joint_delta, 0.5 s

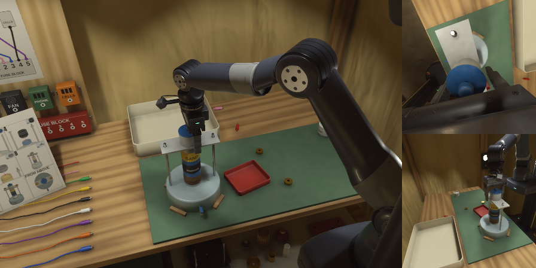R joints -37 51 55 0 74 -54, 524 348 1044, 0 1 -100, 100 0 0, 78. Torso joints 582. Base. Camera -299 498 1761, 75 -16 -64, -24 -97 -5

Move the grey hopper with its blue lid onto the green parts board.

R500501498500502500472
